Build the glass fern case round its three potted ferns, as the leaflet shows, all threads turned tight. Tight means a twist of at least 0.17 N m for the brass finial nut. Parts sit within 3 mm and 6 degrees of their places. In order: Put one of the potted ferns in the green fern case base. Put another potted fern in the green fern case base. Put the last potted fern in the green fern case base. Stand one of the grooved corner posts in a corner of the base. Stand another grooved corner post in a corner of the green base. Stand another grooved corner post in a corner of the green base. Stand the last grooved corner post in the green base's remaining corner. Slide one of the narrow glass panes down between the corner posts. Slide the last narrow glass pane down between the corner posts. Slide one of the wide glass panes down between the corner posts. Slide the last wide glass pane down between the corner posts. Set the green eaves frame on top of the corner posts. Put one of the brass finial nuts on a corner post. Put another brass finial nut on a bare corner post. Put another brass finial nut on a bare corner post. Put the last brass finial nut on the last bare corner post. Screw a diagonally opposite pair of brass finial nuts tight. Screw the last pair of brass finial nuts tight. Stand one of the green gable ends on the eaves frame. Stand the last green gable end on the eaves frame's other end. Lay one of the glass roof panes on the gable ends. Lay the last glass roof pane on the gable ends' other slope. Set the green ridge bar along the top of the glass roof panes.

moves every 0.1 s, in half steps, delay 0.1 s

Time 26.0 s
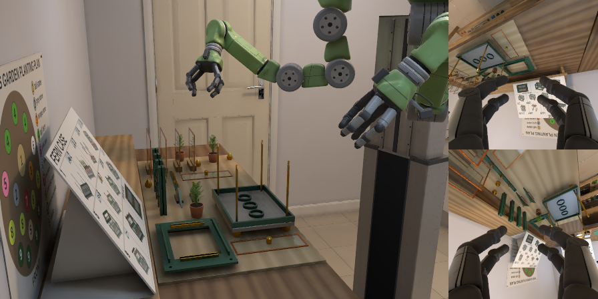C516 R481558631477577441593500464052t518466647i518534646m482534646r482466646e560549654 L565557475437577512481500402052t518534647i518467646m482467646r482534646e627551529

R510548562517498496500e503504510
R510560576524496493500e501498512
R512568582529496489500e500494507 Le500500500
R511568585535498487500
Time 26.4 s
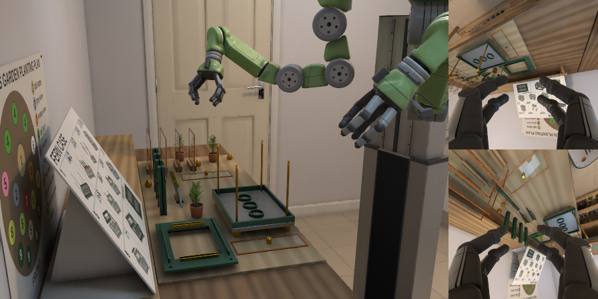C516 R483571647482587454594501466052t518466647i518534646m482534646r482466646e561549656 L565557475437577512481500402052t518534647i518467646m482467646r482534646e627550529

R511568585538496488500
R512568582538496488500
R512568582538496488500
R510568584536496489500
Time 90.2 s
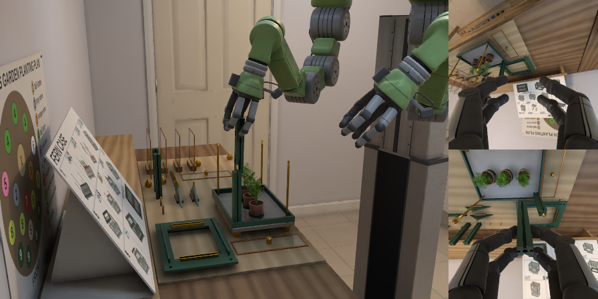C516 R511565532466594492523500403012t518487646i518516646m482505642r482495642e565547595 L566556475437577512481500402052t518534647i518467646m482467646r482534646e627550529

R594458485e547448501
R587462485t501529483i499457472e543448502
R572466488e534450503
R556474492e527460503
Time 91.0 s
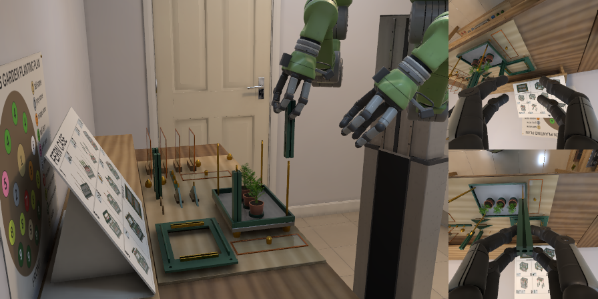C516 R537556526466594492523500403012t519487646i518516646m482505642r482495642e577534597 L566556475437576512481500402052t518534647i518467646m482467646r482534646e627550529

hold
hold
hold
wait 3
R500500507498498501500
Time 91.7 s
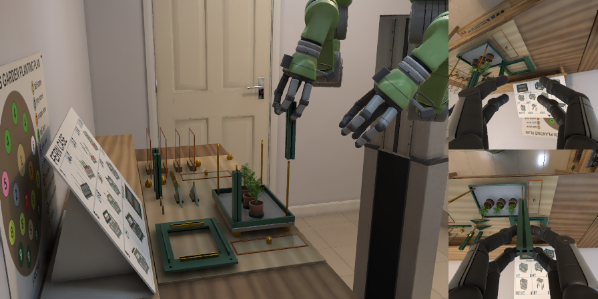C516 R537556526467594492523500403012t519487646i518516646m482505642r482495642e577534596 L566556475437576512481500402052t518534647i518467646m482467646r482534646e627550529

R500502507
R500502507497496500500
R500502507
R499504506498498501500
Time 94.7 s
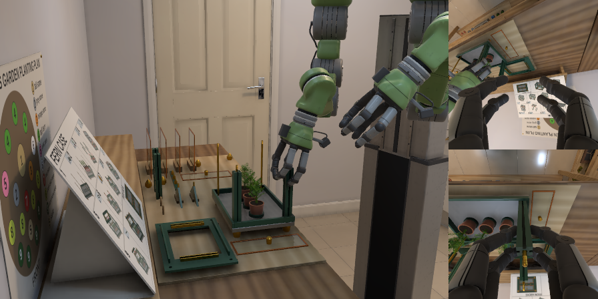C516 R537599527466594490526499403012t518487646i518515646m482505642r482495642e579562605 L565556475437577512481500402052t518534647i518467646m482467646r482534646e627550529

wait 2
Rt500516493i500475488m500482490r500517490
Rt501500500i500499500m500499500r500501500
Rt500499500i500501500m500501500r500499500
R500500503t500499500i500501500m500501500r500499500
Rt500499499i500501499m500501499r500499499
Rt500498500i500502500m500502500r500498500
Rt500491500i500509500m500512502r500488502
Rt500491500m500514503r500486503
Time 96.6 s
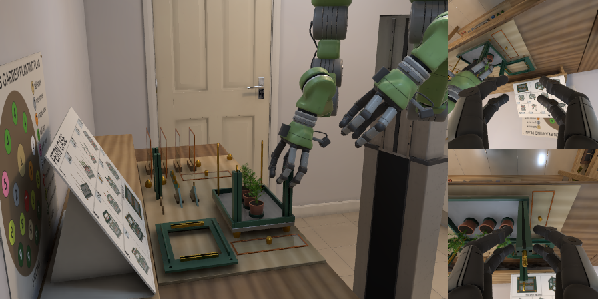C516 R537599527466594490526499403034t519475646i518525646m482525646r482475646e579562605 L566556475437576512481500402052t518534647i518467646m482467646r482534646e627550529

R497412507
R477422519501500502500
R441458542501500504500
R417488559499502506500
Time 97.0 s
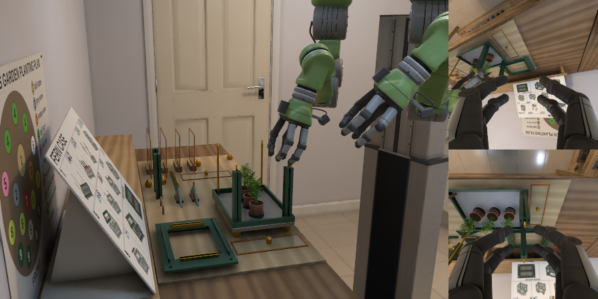C516 R535583528466593489526498403034t519475646i518525646m482525646r482475646e578554603 L566556475437576512481500402052t518534647i518467646m482467646r482534646e627550529

R409496562497502507500
R409498562499502508500
R411500561500500510500
R412500562499500513500
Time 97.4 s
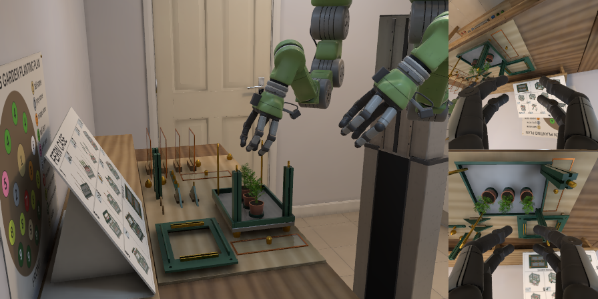C516 R516581541462592488525498403034t519475646i518525646m482525646r482475646e572557610 L565556475437577512481500402052t518534647i518467646m482467646r482534646e627550529

R412500562499502513500
R412500562496502512500
R411500561496502512500
R411502561498502514500
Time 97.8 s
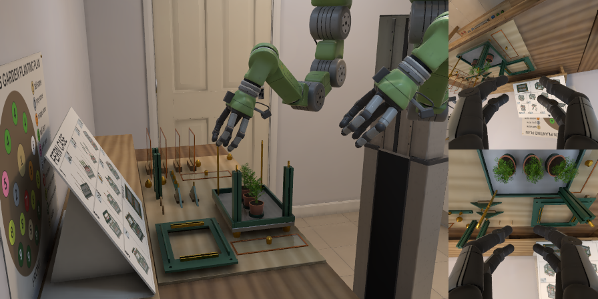C516 R496582553454588487525499403034t519475646i518525646m482525646r482475646e567560616 L566556475437576512481500402052t518534647i518467646m482467646r482534646e627550529

R412506562498502514500
R412508562496502512500
R411510561498500511500e476502522
R412514560498500511500
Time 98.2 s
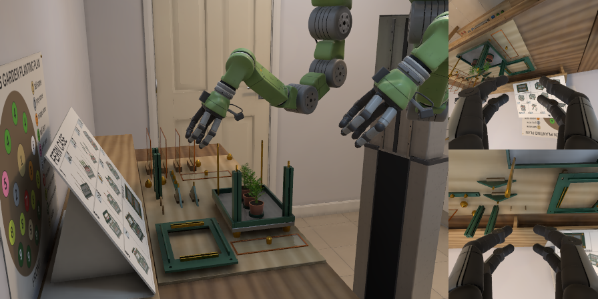C516 R473583568446583486524499403034t519475646i518525646m482525646r482475646e561562622 L565556475437576512481500402052t518534647i518467646m482467646r482534646e627550529

R415516560498502511500
R418516558497502510500
R424514552497500510500
R435512546499500508500
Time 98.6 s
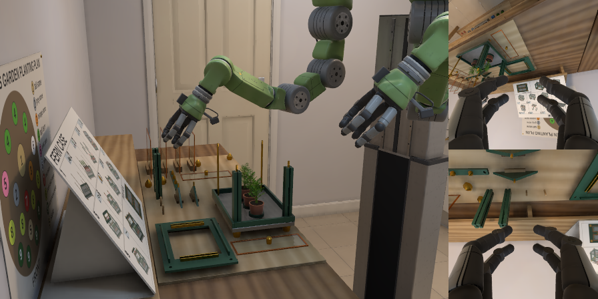C516 R454587580440579485523500403034t519475646i518525646m482525646r482475646e554563626 L566556475437576512481500402052t518534647i518467646m482467646r482534646e627550529

R446510538
R462512527
R482516516500500503500
R495514506
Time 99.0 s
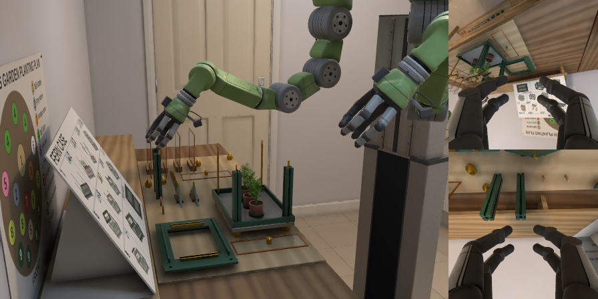C516 R443590587438577485523500403034t519475646i518525646m482525646r482475646e550563628 L565556475437577512481500402052t518534647i518467646m482467646r482534646e627550529

R500506503
hold
hold
hold
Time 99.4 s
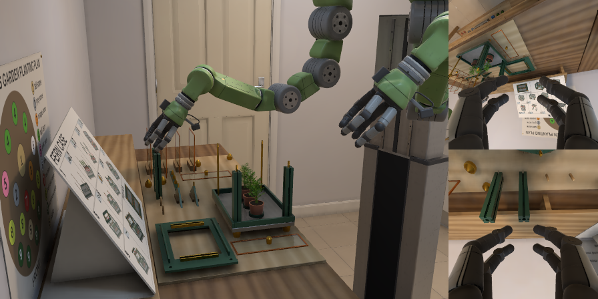C516 R443591587437577485523500403034t519475646i518525646m482525646r482475646e550563628 L566556475437577512481500402052t518534647i518467646m482467646r482534646e627550529

hold
R503522500
R504544499
R504554499
R503550500
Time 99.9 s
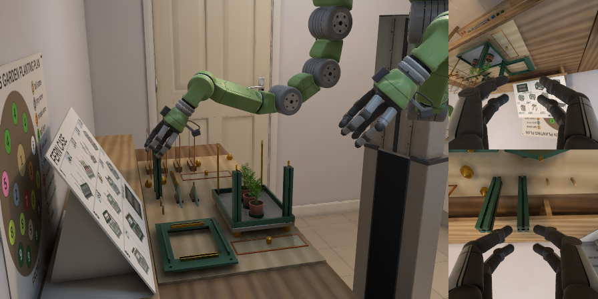C516 R443598587438577485523500403034t519475646i518525646m482525646r482475646e551564628 L565556475437577512481500402052t518534647i518467646m482467646r482534646e627550529

R503542500
R501530502
R501514502
hold
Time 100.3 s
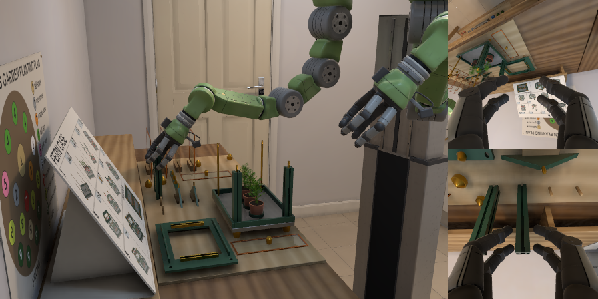C516 R443606587438577485523500403034t519475646i518525646m482525646r482475646e552567629 L565556475437577512481500402052t518534647i518467646m482467646r482534646e627550529

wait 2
Rt500504500i500496500m500495500r500504500
hold
Rt500504500i500496500r500504500
Rt500504500i500496500m500495500r500504500
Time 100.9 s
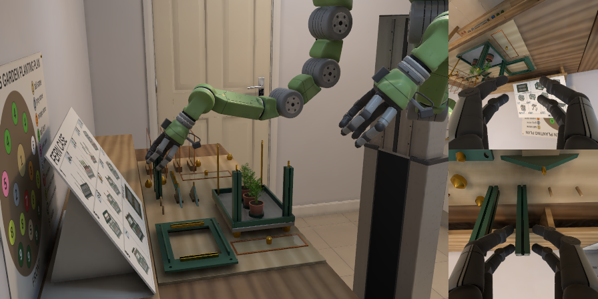C516 R443606587438577485523500403027t519478646i518522646m482521646r482479646e552567629 L565556475437577512481500402052t518534647i518467646m482467646r482534646e627550529

Rt500504500i500496500r500504500
Rt500504500i500496500m500495500r500504500
Rt500504500i500496500m500495500r500504500
Rt500504500i500496500m500495500r500504500
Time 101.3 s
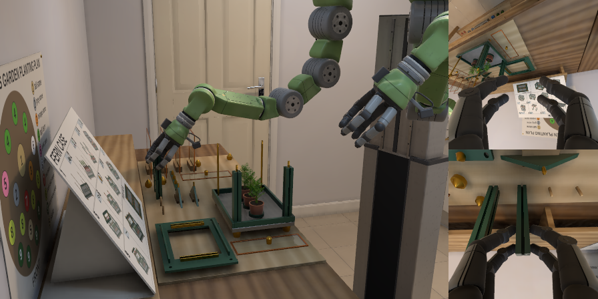C516 R443606587438577485523500403018t519483646i518518646m482516646r482483646e552567629 L565556475437577512481500402052t518534647i518467646m482467646r482534646e627550529

Rt500499500i500501500m500495500r500504500
Rm500496500r500504500
Rr500504500
Rt500508498i500489497m500492497r500508497
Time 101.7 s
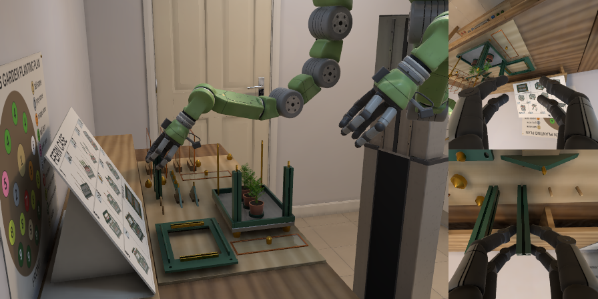C516 R443606587438577485523500403019t519482647i518518647m482511647r482488646e552567629 L565556475437577512481500402052t518534647i518467646m482467646r482534646e627550529

Rt500520492i500472488m500476487r500523488
Rt500529485i500460476m500465475r500535476
R501486502t500530482i500458472m500466474r500534475
R502464503t500531482i500458472m500466474r500534475
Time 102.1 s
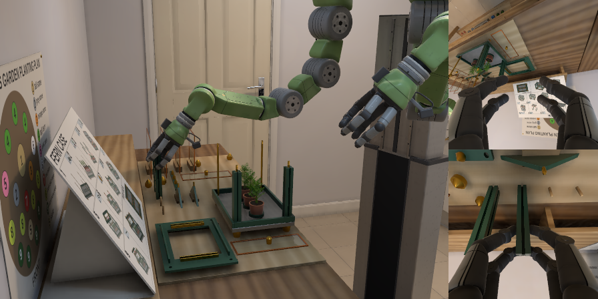C516 R443606587438577485523500403013t519486646i518515646m482504643r482494643e552567629 L565556475437577512481500402052t518534647i518467646m482467646r482534646e627550529

R519448506
R548442512m500466475
R573442517
R590444520
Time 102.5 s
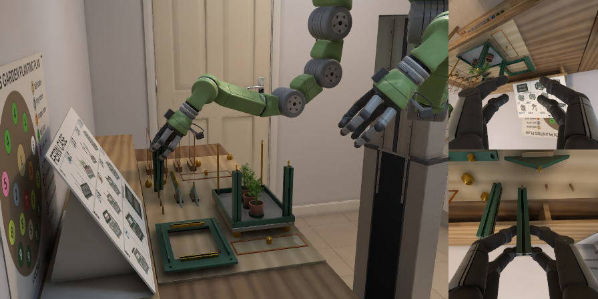C516 R450595588437576485523500403012t519486646i518515646m482504643r482494643e559568631 L565556475437577512481500402052t518534647i518467646m482467646r482534646e627550529

R594448522500502500500
R594448522
R594448519
R595448516
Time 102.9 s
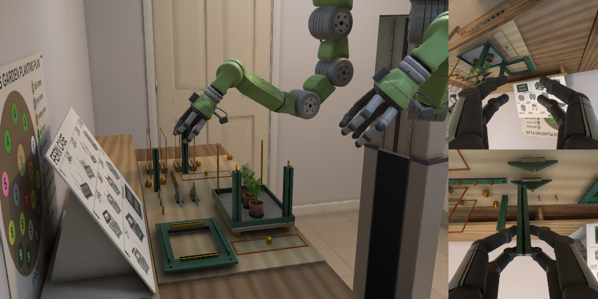C516 R468585592437576485523500403012t519486646i518515646m482504643r482494643e569569635 L566556475437576512481500402052t518534647i518467646m482467646r482534646e627550529

R595448509
R595448499e547484518
R596448486
R593448476
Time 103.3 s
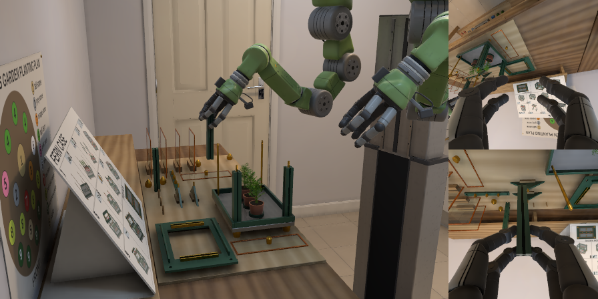C516 R490573593437576485523500403012t519486646i518515646m482504643r482494643e583567640 L565556475437577512481500402052t518534647i518467646m482467646r482534646e627550529

R591448470
R590448468
R586450469
R578456472
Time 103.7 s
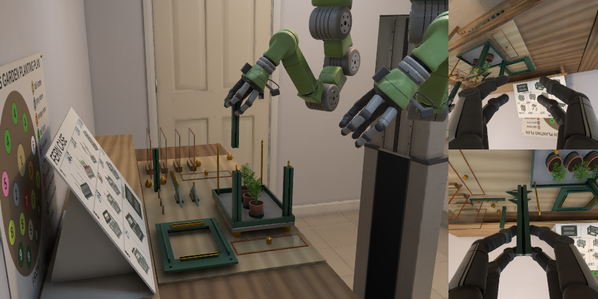C516 R508563587437576485523500403012t519486646i518515646m482504643r482494643e587564641 L566556475437577512481500402052t518534647i518467646m482467646r482534646e627550529

R569462476
R557468479
R541482485
R526500491
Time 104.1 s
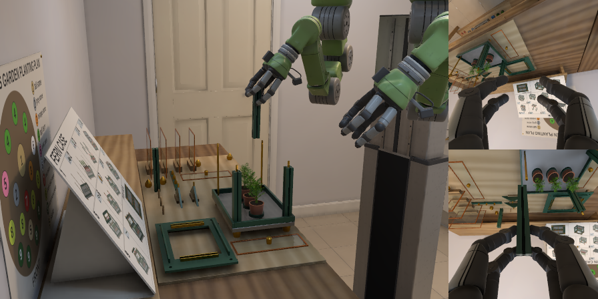C516 R523554581437576485523500403012t519486646i518515646m482504643r482494643e589558641 L566556475437576512481500402052t518534647i518467646m482467646r482534646e627550529

R513508498e502506499
R506504501499500498500e499506498
Re499502498
hold
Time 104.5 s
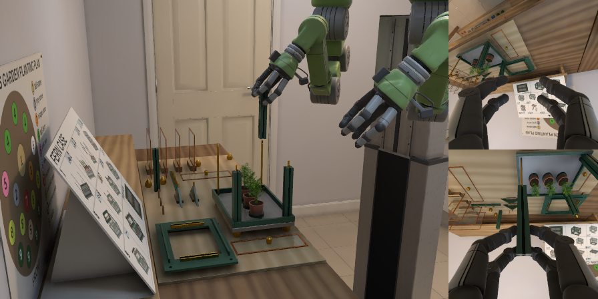C516 R526555580437576485523500403012t519486646i518515646m482504643r482494643e589559641 L565556475437577512481500402052t518534647i518467646m482467646r482534646e627550528

hold
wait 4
R501500504
R499504506500498500500
R499504506
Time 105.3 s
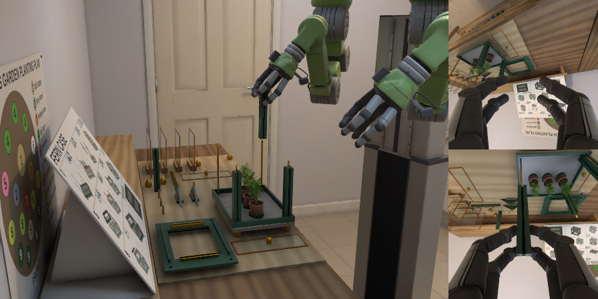C516 R526555580437577485523500403012t519486646i518515646m482504643r482494643e589559641 L565556475437577512481500402052t518534647i518467646m482467646r482534646e627550528

R501504504499498498500
R501504504
R501508504
R502508503
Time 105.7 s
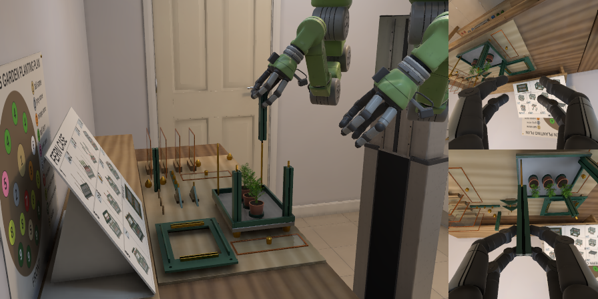C516 R525557580438577484524499403012t519486646i518515646m482504643r482494643e589560642 L566556475437577512481500402052t518534647i518467646m482467646r482534646e627550528

R502508503
hold
hold
hold
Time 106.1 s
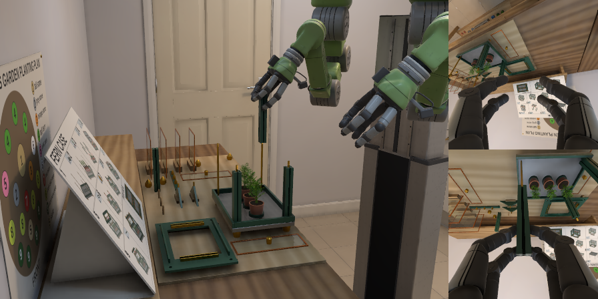C516 R525558580438577484524499403012t519486646i518515646m482504643r482494643e589561643 L566556475437577512481500402052t518534647i518467646m482467646r482534646e627550528

hold
hold
R501520502
R501544502
R502556503
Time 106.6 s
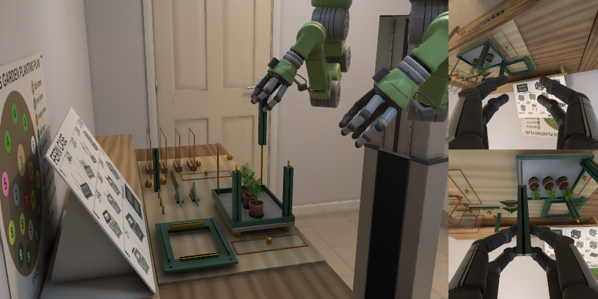C516 R525561580438577484524499403012t519486646i518515646m482504643r482494643e589562643 L566556475437577512481500402052t518534647i518467646m482467646r482534646e627550528

R502562503
R502564503
R502564503
R502564503
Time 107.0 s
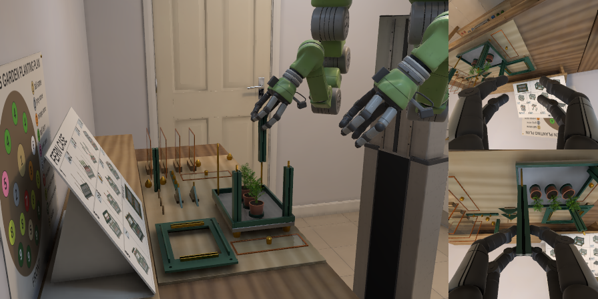C516 R526577580438577484524499403012t519486646i518515646m482504643r482494643e592570649 L566556475437577512481500402052t518534647i518467646m482467646r482534646e627550528

R502564503
R502562503
R502560503
R502552503
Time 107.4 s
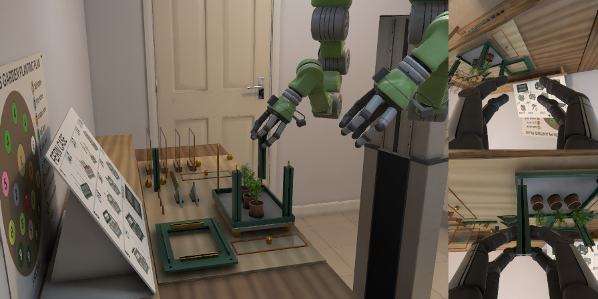C516 R526591580438577484524499403012t519486646i518515646m482504643r482494643e595575654 L566556475437577512481500402052t518534647i518467646m482467646r482534646e627550528

R502542503
R502528503
R502518503
R501508502
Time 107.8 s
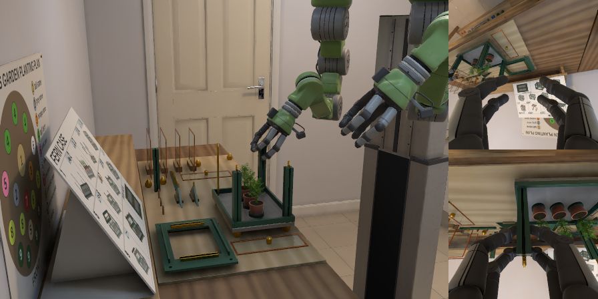C516 R526598581438577484524499403012t519486646i518515646m482504643r482494643e596576656 L565556475437577512481500402052t518534647i518467646m482467646r482534646e627550528

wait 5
Rt500516493i500476489m500481489r500519490
Rt500499500i500499500m500499500r500501500
Ri500501500m500501500r500499500
Rt500499500i500501500m500501500r500499500
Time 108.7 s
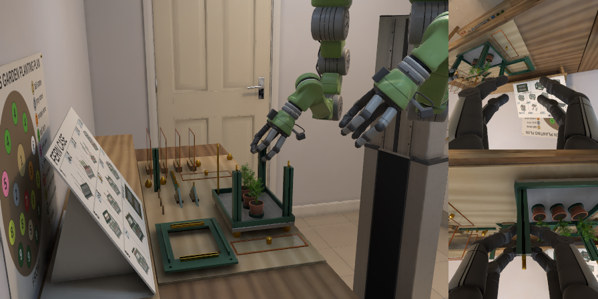C516 R526598580438577484524499403015t519484646i518516646m482505644r482493644e596576656 L566556475437577512481500402052t518534647i518467646m482467646r482534646e627550528

Rt500499499i500501499m500501499r500499499
Rt500498500i500502500m500502500r500498500
Rt500491500i500509500m500514501r500488501
Rt500490500i500509500m500516502r500486502
Rt500495500i500505500m500514502r500488502
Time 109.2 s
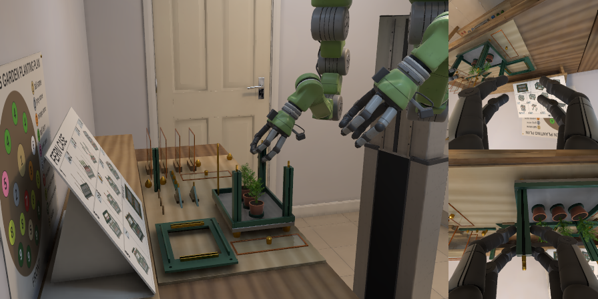C516 R526599580438577484524499403028t519478646i518522646m482513645r482486645e596576656 L565556475437577512481500402052t518534647i518467646m482467646r482534646e627550528

Rr500493501
Rt500501501m500504501r500496501
hold
hold
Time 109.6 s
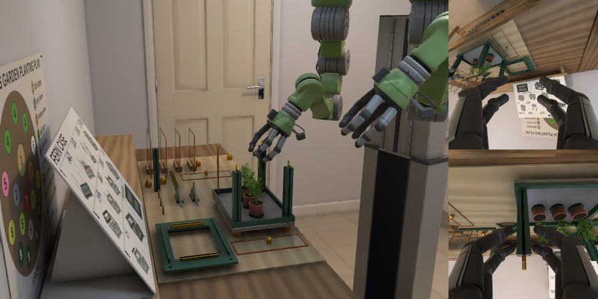C516 R526598580438577484524499403034t519475646i518525646m482524646r482476646e596576656 L566556475437576512481500402052t518534647i518467646m482467646r482534646e627550528

hold
R502486503
R502462503
R498436504
R493414505
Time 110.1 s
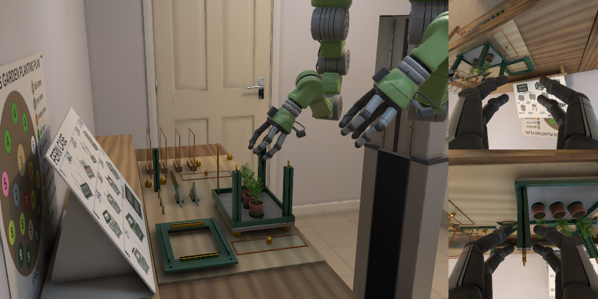C516 R526595581438577484524499403034t519475647i518525646m482524647r482476647e595576655 L565556475437577512481500402052t518534647i518467646m482467646r482534646e627550528

R470426509
R431466520502500499500e485486464
R402496528502502496500
R394508531502502496500
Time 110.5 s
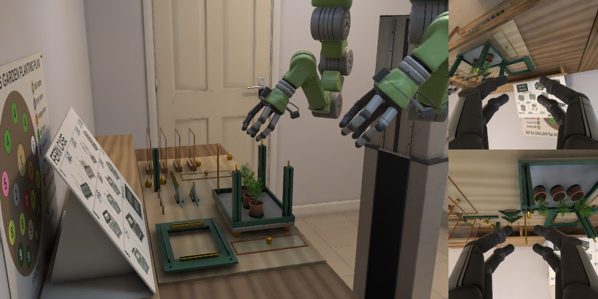C516 R518581582439577484524499403034t519475647i518525646m482524647r482476647e592573648 L566556475437576512481500402052t518534647i518467646m482467646r482534646e627550528

R392510530502500496500
R393510529501500494500
R394510531501500494500
R394510531501500494500
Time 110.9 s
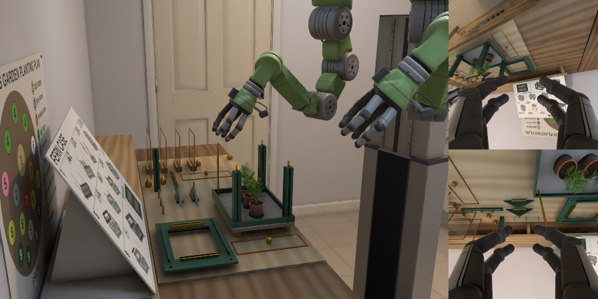C516 R495584588443581486524500403034t519475647i518525646m482524647r482476647e582572639 L565556475437576512481500402052t518534647i518467646m482467646r482534646e627550529

R396510530501502494500
R394508531503502493500
R394508531503500493500
R394510531502500496500
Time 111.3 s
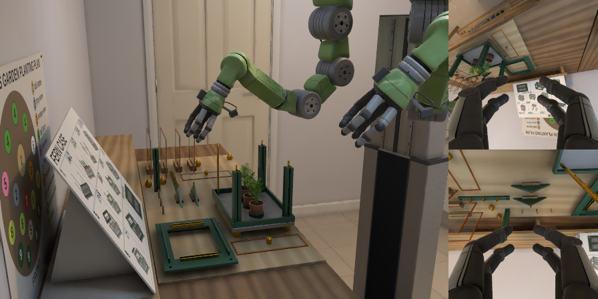C516 R469586595448584487523500403034t519475647i518525646m482524647r482476647e561567633 L566556475437576512481500402052t518534647i518467646m482467646r482534646e627550529

R402510528500500497500
R410508525500502497500
R420506522500502497500
R435506519
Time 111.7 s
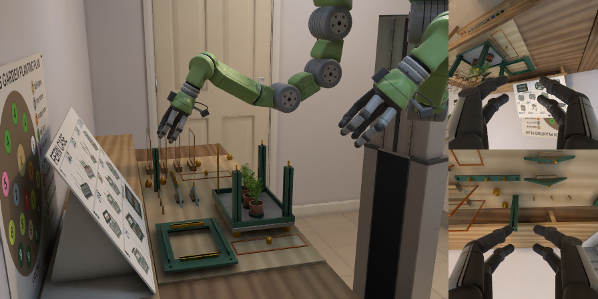C516 R447588601451586488523500403034t519475647i518525646m482524647r482476647e545560631 L565556475437577512481500402052t518534647i518467646m482467646r482534646e627550529

R456510514500500500500
R477516506
R492516503
hold
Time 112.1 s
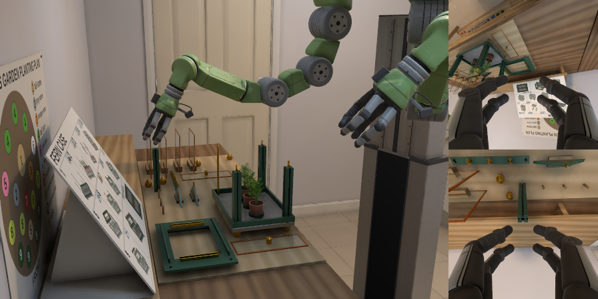C516 R439591603452587489523500403034t519475647i518525646m482524647r482476647e540558631 L565556475437577512481500402052t518534647i518467646m482467646r482534646e627550529

hold
hold
hold
R501500502
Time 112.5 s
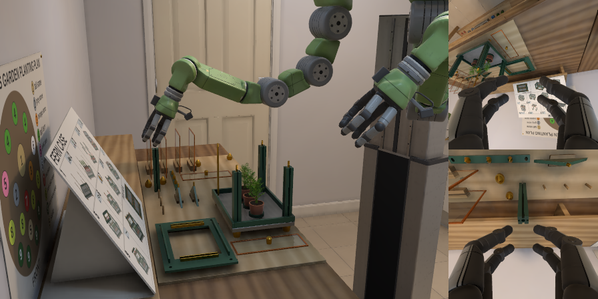C516 R439592603451587489523500403034t519475647i518525646m482524647r482476647e540558632 L566556475437577512481500402052t518534647i518467646m482467646r482534646e627550529

hold
hold
hold
R503520500
R503542500
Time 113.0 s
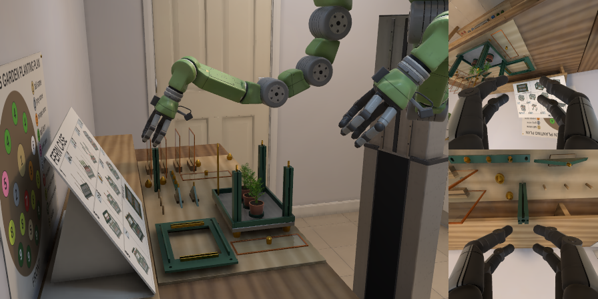C516 R439592603451587489523500403034t519475647i518525646m482524647r482476647e541558632 L565556475437577512481500402052t518534647i518467646m482467646r482534646e627550529

R503554500
R501554502
R501544502
R501528502
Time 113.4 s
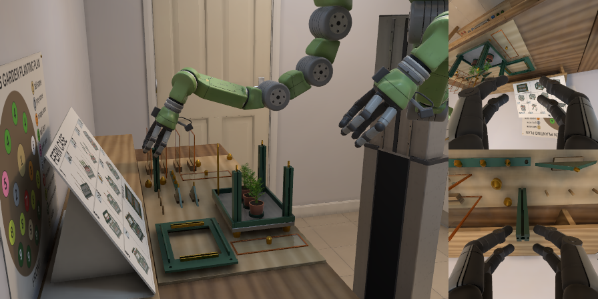C516 R439604603452587489523500403034t519475647i518525646m482524647r482476647e542562632 L565556475437577512481500402052t518534647i518467646m482467646r482534646e627550529

R503512500
R504504502
hold
hold
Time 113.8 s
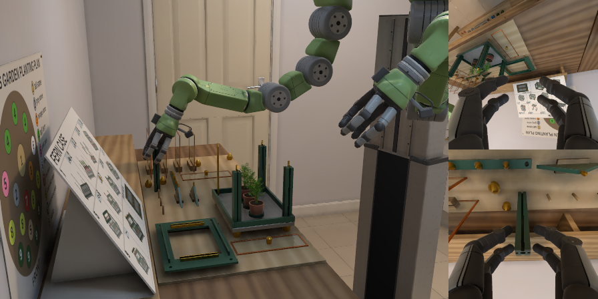C516 R439607603451587489523500403034t519475647i518525646m482524647r482476647e543563632 L565556475437577512481500402052t518534647i518467646m482467646r482534646e627550529

R501498502t500503500i500498500m500497500r500503500
Rt500506500i500496500m500495500r500505500
Ri500496500m500495500r500505500
Rt500506500i500496500m500495500r500505500
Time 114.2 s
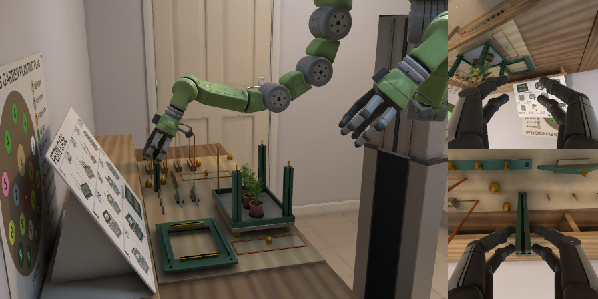C516 R439607603451587489523500403027t519479647i518523646m482521647r482479647e543563632 L565556475437577512481500402052t518534647i518467646m482467646r482534646e627550529

Rt500506500i500496500m500495500r500505500
Rt500506500i500496500m500495500r500505500
Rt500506500i500496500m500495500r500505500
Rt500501500i500501500m500495500r500505500
